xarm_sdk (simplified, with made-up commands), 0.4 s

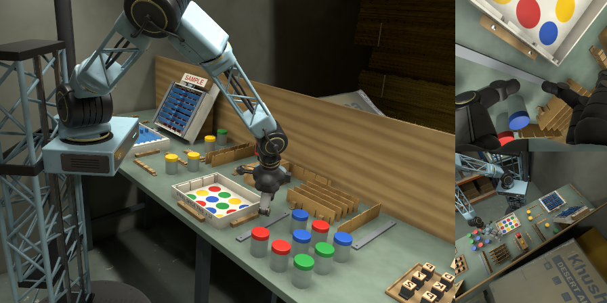R 653 -54 66, 11 30 -95, 27 91 32, 39, tips 0 -32 157, 30 124 157, 0 30 160, -30 125 156. Base. Camera 480 -1136 672, 2 93 -37, 100 0 6
arm.set_servo_cartesian([652.8, -54.5, 65.6, 161.5, 1.3, 162.9])
arm.set_gripper_position(216)
arm.move_thumb(0.0, -32.4, 157.1)
arm.move_index(30.3, 124.4, 157.0)
arm.move_middle(0.0, 29.6, 160.0)
arm.move_ring(-30.3, 125.1, 156.5)
base.move(0.0, 0.0, 0.0)

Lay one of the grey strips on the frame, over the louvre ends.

arm.set_servo_cartesian([640.6, -73.7, 65.0, 164.1, 1.5, 186.3])
arm.set_gripper_position(189)
arm.move_thumb(0.0, -30.5, 156.7)
arm.move_index(30.3, 122.5, 159.0)
arm.move_middle(0.0, 21.5, 158.2)
arm.move_ring(-30.3, 122.1, 159.5)
